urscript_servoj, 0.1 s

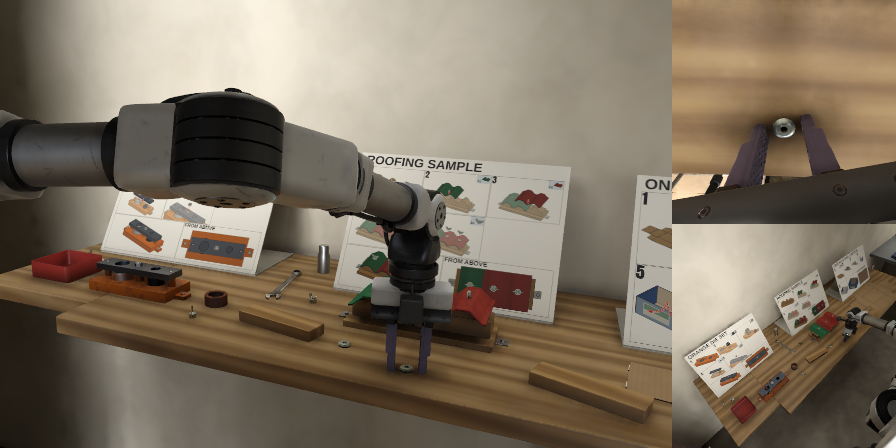R joints 79 97 -109 82 -80 72 -24, 686 -377 12, 0 0 -100, 41 -91 0, 34. Torso joints 670. Base. Camera -45 -685 396, 84 50 -22, 52 -86 3
servoj([1.3732, 1.6850, -1.9078, 1.4259, -1.3978, 1.2621, -0.4204])
rq_move(176)
set_torso([0.670])
set_base([0.000, 0.000, 0.0000])

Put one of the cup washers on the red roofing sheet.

servoj([1.3736, 1.6866, -1.9062, 1.4256, -1.3947, 1.2656, -0.4218])
rq_move(255)
set_base([0.000, 0.000, 0.0003])
